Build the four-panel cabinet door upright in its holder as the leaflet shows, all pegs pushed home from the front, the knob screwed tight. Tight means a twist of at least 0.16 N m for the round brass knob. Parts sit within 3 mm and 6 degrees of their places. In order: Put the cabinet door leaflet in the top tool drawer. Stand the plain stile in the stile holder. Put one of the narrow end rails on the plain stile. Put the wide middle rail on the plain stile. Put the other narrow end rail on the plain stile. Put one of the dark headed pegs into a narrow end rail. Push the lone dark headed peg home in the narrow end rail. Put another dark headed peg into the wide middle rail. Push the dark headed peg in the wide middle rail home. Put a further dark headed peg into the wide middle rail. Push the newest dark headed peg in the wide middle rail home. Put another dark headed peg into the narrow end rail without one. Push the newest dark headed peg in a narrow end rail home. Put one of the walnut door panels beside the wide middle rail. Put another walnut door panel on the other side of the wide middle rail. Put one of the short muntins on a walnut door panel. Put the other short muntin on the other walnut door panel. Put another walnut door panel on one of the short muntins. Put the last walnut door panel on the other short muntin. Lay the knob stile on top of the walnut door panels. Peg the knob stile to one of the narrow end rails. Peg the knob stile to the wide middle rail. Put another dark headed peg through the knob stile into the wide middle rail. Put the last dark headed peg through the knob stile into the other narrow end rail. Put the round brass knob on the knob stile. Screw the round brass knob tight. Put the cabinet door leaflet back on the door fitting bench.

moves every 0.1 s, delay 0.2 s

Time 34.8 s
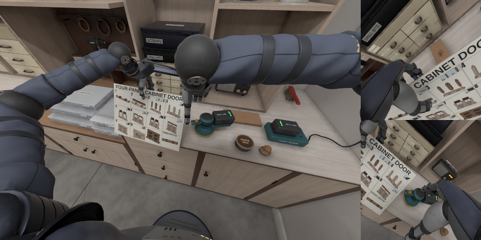C548 R508570328500600500522500598096t515488623i521606624m504606625r487607622l472604602e583522294 L458591380496599486469485406051t515486624i524420625m506420625r490460566l478461559e392554312 E512547

L503477507
L500474500
L497475488
L492477473501500500500e483491486
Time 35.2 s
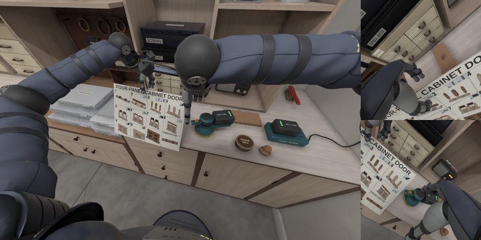C548 R508570328500600500522500598096t515488623i521606624m504606625r487607622l472604602e583522294 L459584384496599486469485406051t515486624i524420625m506420625r490460566l478461560e396552315 E512547

L491484461505500499500e472496476
L493494455509501497500e466502468
L497504454513502495500
L500511456516502494500
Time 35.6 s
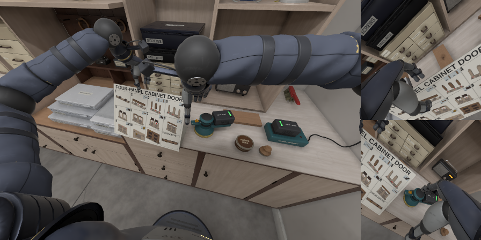C548 R508570328500600500522500598096t515488623i521606624m504606625r487607622l472604602e583522294 L456575374496599490468489406051t515486624i524420625m506420625r490460566l478461560e389549309 E512547

L502513462516502494500
L502512469512502495500
L502508480507501497500
L501503492503501499500
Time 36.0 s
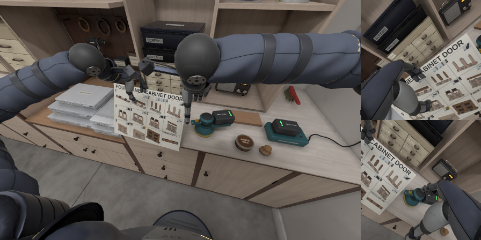C548 R508570328500600500522500598096t515488623i521606624m504606625r487607622l472604602e583522294 L456578357504599513466514407051t515486624i524420625m506420625r490460566l478461560e375552293 E512547

hold
hold
hold
B499500500
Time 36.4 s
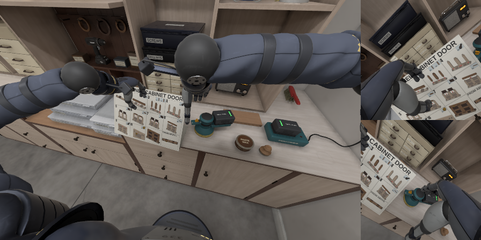C548 R508570328500600500522500598096t515488623i521606624m504606625r487607622l472604602e583522294 L456579351507598520465521409051t515486624i524420625m506420625r490460566l478461560e372553287 E512547

L500500499 B494500501
B487500502
B481500504
B475500505
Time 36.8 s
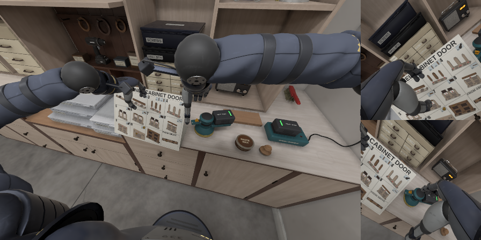C548 R508570328500600500522500598096t515488623i521606624m504606625r487607622l472604602e583522293 L456580351507598519465520409051t515486624i524420625m506420625r490460566l478461560e371553286 E512547

B468500506
B462500507
B457500508
B452500509
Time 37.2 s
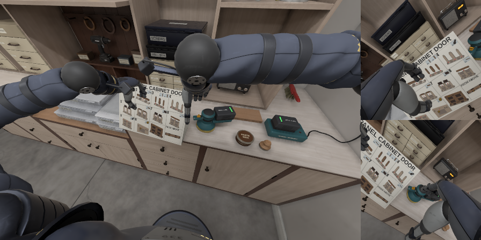C548 R508570328500600500522500598096t515488623i521606624m504606625r487607622l472604602e583522293 L456580351507598519465520409051t515486624i524420625m506420625r490460566l478461560e372553287 E512547

B447499510
B442499511
B438499509
B435500509
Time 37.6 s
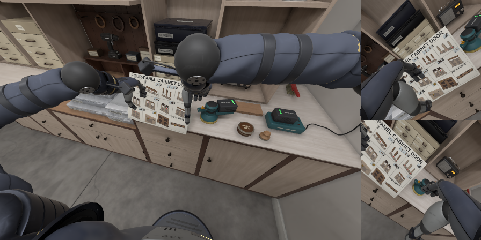C548 R508570328500600500522500598096t515488623i521606624m504606625r487607622l472604602e583522293 L456580351507598519465520409051t515486624i524420625m506420625r490460566l478461560e371553286 E512547

B433499511
B431499513
B429499512
B428499511
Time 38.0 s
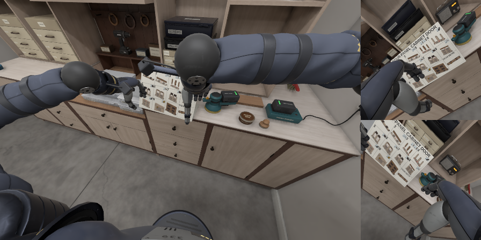C548 R508570328500600500522500598096t515488623i521606624m504606625r487607622l472604602e581522290 L456580351507598519465521409051t515486624i524420625m506420625r490460566l478461560e370553283 E512547

B428499512
B428499512
B429499512
B431499512
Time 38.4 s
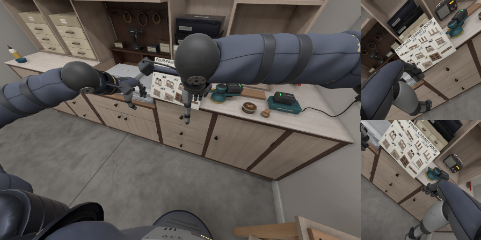C548 R508570328500600500522500598096t515488623i521606624m504606625r487607622l472604602e583522294 L456580351507598519465521409051t515486624i524420625m506420625r490460566l478461560e372553287 E512547

B433499511
B436499510
B439500510
B443500509
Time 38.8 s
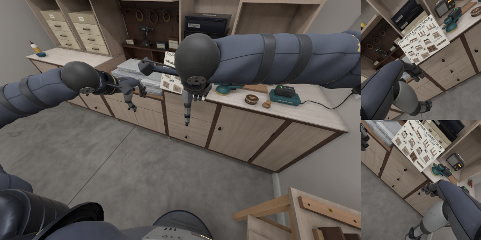C548 R508570328500600500522500598096t515488623i521606624m504606625r487607622l472604602e583522294 L456580351507598519465521409051t515486624i524420625m506420625r490460566l478461560e372553287 E512547

B447500510
B452499509
B457500508
B462500506
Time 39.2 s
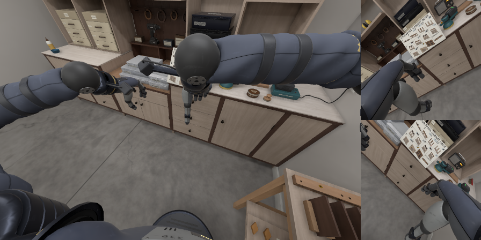C548 R508570328500600500522500598096t515488623i521606624m504606625r487607622l472604602e582522292 L456579351507598520465521409051t515486624i524420625m506420625r490460566l478461560e371553284 E512547

B468500505
B475500505
B481500503
B487500503
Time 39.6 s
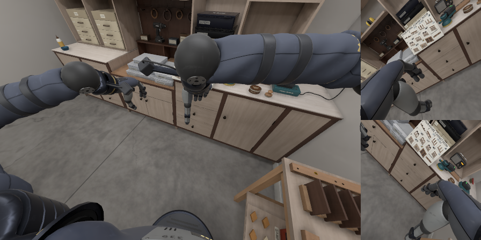C547 R508569328500600500522500598096t515488623i521606624m504606625r487607622l472604602e583522294 L456579352507598520465521409051t515486624i524420625m506420625r490460566l478461560e372553288 E512547

hold
B499500499
B500500494
B500500488
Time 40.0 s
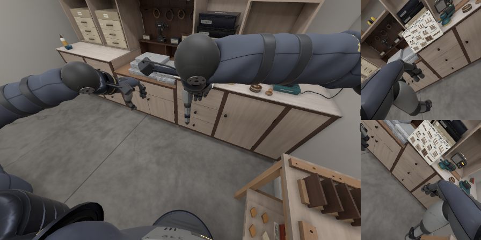C547 R508569328500600500522500598096t515488623i521606624m504606625r487607622l472604602e583522294 L456579352507598520465521409051t515486624i524420625m506420625r490460566l478461560e372553288 E512547

B500500482
B500500477
L501500500 B500500472
R501500500 B500500467
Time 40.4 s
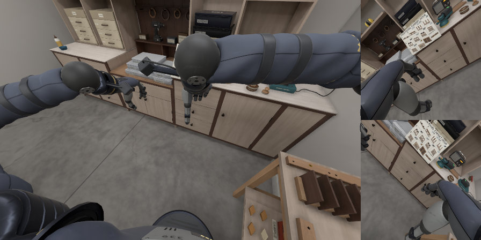C548 R508570328500600500522500598096t515488623i521606624m504606625r487607622l472604602e583522294 L456580351507598519465521409051t515486624i524420625m506420625r490460566l478461560e372553287 E512547

L501500501 B500500461
R501500500 B500500456
L502499499 B500500452
B500500448
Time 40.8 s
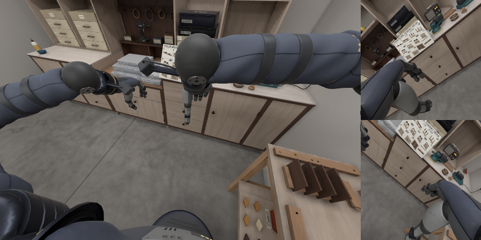C548 R508570328500600500522500598096t515488623i521606624m504606625r487607622l472604602e583522294 L457580352507598519465521409051t515486624i524420625m506420625r490460566l478461560e372553287 E512547

B500500444
R501500500 B500500440
B500500436
B500500432
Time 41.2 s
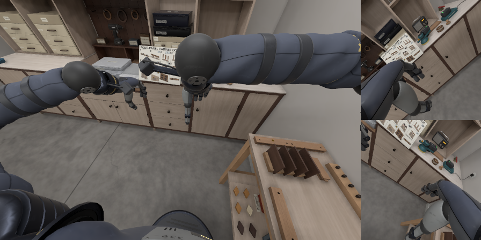C548 R508570328500600500522500598096t515488623i521606624m504606625r487607622l472604602e583522294 L457580352507598519465521409051t515486624i524420625m506420625r490460566l478461560e372553287 E512547

B500500429
L501500500 B500500426
B500500423
B500500421
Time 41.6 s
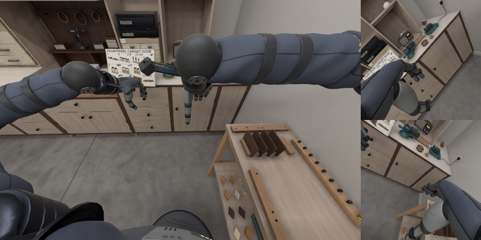C548 R508570328500600500522500598096t515488623i521606624m504606625r487607622l472604602e583522294 L457580351507598519465521409051t515486624i524420625m506420625r490460566l478461560e372553287 E512547

B500500419
B500500418
B500500416
B500500415
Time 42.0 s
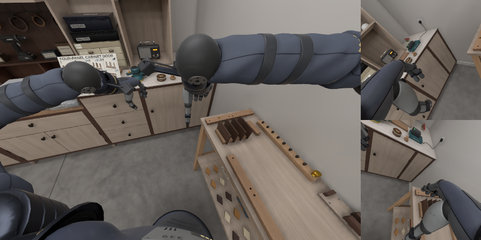C548 R508570328500600500522500598096t515488623i521606624m504606625r487607622l472604602e583522293 L457580352507598519465521409051t515486624i524420625m506420625r490460566l478461560e372553287 E512547

R501500499 B500500415
B500500415
B500500414
B500500415
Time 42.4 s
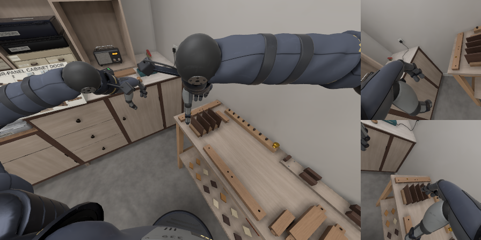C548 R508570328500600500522500598096t515488623i521606624m504606625r487607622l472604602e583522293 L457580352507598519465521409051t515486624i524420625m506420625r490460566l478461560e372553287 E512547

B500500416
B500500417
B500500418
B500500421
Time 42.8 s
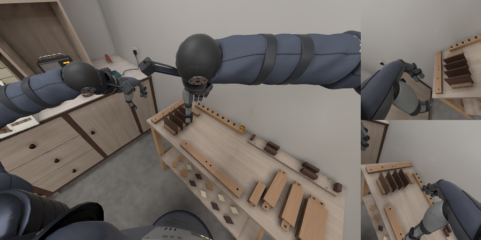C548 R508570328500600500522500598096t515488623i521606624m504606625r487607622l472604602e583522293 L457580352507598519465521409051t515486624i524420625m506420625r490460566l478461560e372553287 E512547

B500500423
B500500426
B500500429
B500500432
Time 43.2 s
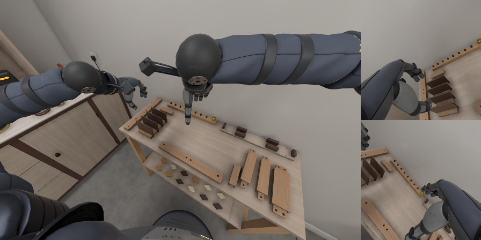C548 R508570328500600500522500598096t515488623i521606624m504606625r487607622l472604602e583522293 L457580352507598519465521409051t515486624i524420625m506420625r490460566l478461560e372553288 E512547

B500500435
B500500439
R499499500 B500500443
B500500448
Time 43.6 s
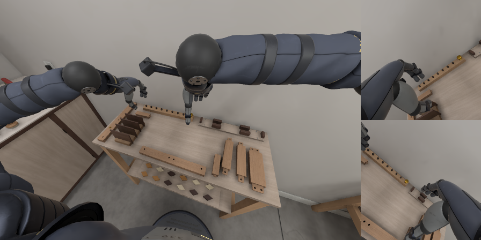C548 R508570328500600500522500598096t515488623i521606624m504606625r487607622l472604602e583522293 L457580352507598519465521409051t515486624i524420625m506420625r490460566l478461560e372553288 E512547

B500500452
L499500499 B500500457
B500500462
B500500467
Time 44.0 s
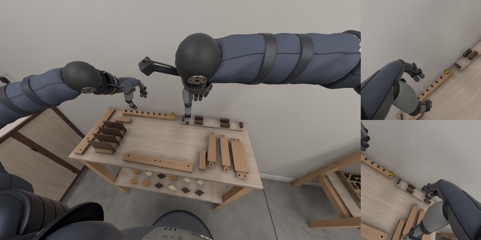C548 R508570328500600500522500598096t515488623i521606624m504606625r487607622l472604602e583522294 L457580352507598519465521409051t515486624i524420625m506420625r490460566l478461560e372553288 E512547

B500500471
L499499500 B500500477
R499500500 B500500483
L499500499 B500500488
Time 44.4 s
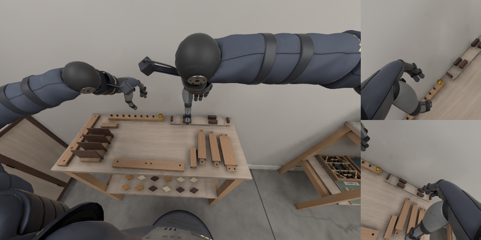C548 R508570328500600500522500598096t515488623i521606624m504606625r487607622l472604602e584522293 L457580351507598519465521409051t515486624i524420625m506420625r490460566l478461560e372553288 E512547

L499500499 B500500493
hold
hold
hold
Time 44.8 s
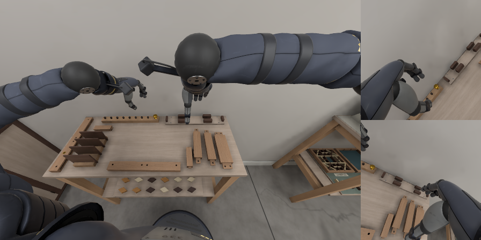C548 R508570328500600500522500598096t515488623i521606624m504606625r487607622l472604602e583522294 L456580351507598519465521409051t515486624i524420625m506420625r490460566l478461560e372553287 E512547

hold
R498502498499501502500
R495505496497501506500
R492508493494502511500e506506500
R488510490491504515500e508508500
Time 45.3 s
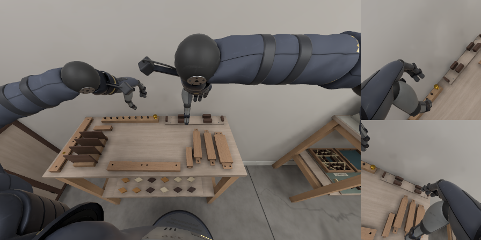C548 R507570328497600499523502597096t515488623i521606624m504606625r487607622l472604602e583522294 L456579351507598519465521409051t515486624i524420625m506420625r490460566l478461560e372553287 E512547

R485511487487506519500e510511500
R481511484484509524500e513515500
R478508481481512527500e514517500
R476504479477514530500e516520499
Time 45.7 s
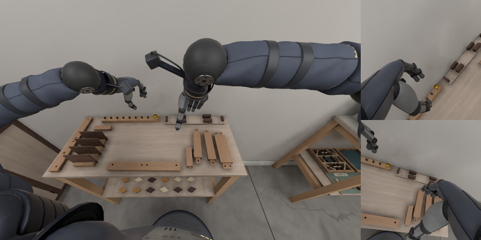C548 R500574322472595485527523594096t515488623i521606624m504606625r487607622l472604602e586526294 L456579351507598519465521409051t515486624i524420625m506420625r490460566l478461560e372553287 E512547

R475498478473517533500e518522497
R475491479468521535500e519526496 L501500500
R477483482463524535500e519527495
R481476488458526535500e520527493
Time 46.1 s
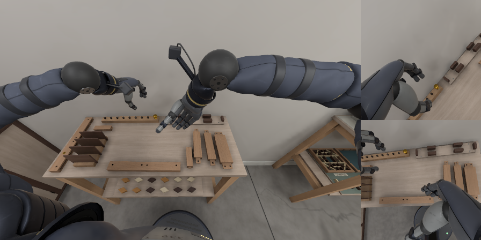C548 R487574312428561468525567570096t515488623i521606624m504606625r487607622l472604602e593534293 L456580351507598519465521409051t515486624i524420625m506420625r490460566l478461560e372553287 E512547

R487470497454528536500e522529490
R495466507450529536500e522532488
R504465517446529535500e521532487
R514469527442529534500e521531484
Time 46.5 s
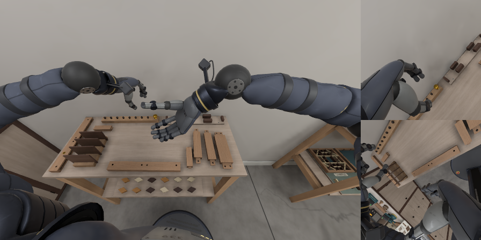C548 R478560310401495487494600508096t515488623i521606624m504606625r487607622l472604602e602546290 L457580351507598519465521409051t515486624i524420625m506420625r490460566l478461560e372553287 E512547

R523477536440528534500e520530482
R532486542440527535500
R540497545440526535500
R547510545441525535500
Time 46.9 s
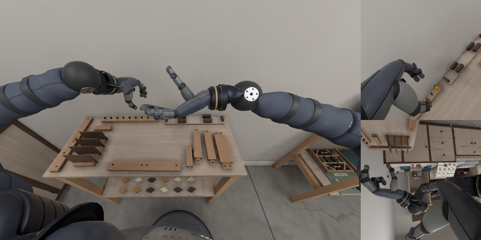C548 R486547325422463551438558448096t515488623i521606624m504606625r487607622l472604602e610559284 L457580351507598519465521409051t515486624i524420625m506420625r490460566l478461560e372553287 E512547

R551521543444525534500
R553531538447524534500
R552539530451524533500e513520477
R551545523454524531500e512514478
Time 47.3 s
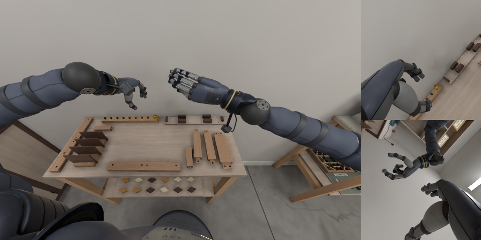C548 R509554346464499593411471465096t515488623i521606624m504606625r487607622l472604602e617569274 L457580351507598519465521409051t515486624i524420625m506420625r490460566l478461560e372553287 E512547

R549547515459523529500e510512479
R545547507463523526500e509511480
R540545501468522523500e508508482
R535541497473520519500
